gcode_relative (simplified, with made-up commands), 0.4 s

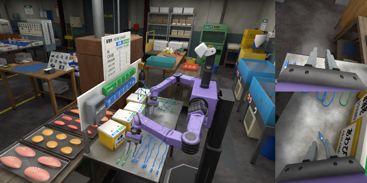R 446 -28 82, -10 51 -86, 85 49 19, 28. L 405 570 159, 0 64 -77, 100 0 0, 28. Base. Camera 103 1255 929, 32 -84 -43, -93 -37 3

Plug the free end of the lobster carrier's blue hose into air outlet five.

T1 G91 G1 X0.9 Y1.8 Z-1.7 A0.5 B0.7 C-0.5 S28.0
